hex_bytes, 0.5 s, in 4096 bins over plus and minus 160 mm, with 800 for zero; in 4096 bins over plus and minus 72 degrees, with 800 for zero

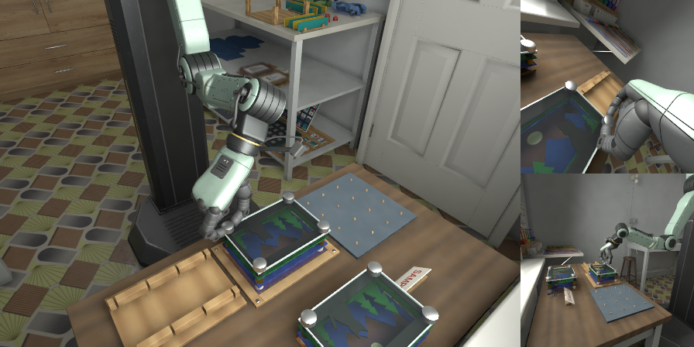R -63 512 478, 0 100 0, -68 0 -74, 9, tips 22 36 129, 24 75 131, 8 54 76, -13 51 68. Base. Camera 1304, 0 61 79, 100 -1 0

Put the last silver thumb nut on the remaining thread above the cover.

80580C8008047FC84AFFF80C7F78067FF7F27F280080080080080C7F3800800800
